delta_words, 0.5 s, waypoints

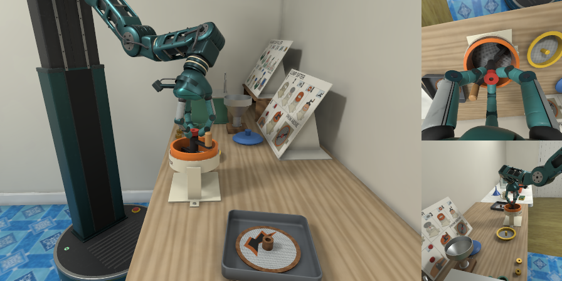R -47 241 688, 0 100 0, 60 0 80, 20, tips 0 -19 151, 15 9 150, -16 9 151. Base. Camera 412, 0 36 93, 100 0 0

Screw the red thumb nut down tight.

R up 1 away 1 cw 17 close 15t500528483i470482477m532480474 B500500500
